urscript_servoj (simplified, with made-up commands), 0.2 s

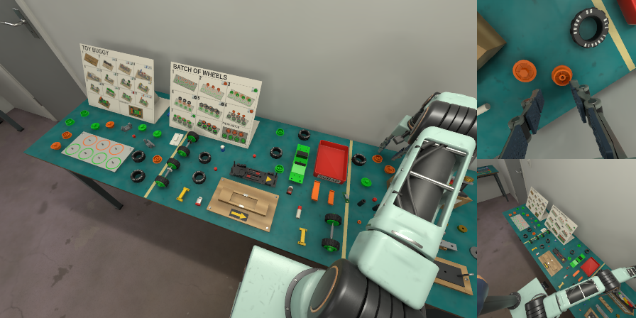R joints 17 74 -10 46 12 52 -3, 701 -256 65, 14 -5 -99, 38 92 0, 46. Torso joints 402. Base. Camera -13 160 767, 53 20 -82, 35 -94 0
servoj([0.2967, 1.2929, -0.1733, 0.7995, 0.2036, 0.9128, -0.0523])
rq_move(170)
set_torso([0.402])
set_base([0.000, 0.000, 0.0000])

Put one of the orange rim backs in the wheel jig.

servoj([0.3000, 1.3024, -0.1719, 0.7801, 0.2021, 0.9283, -0.0558])
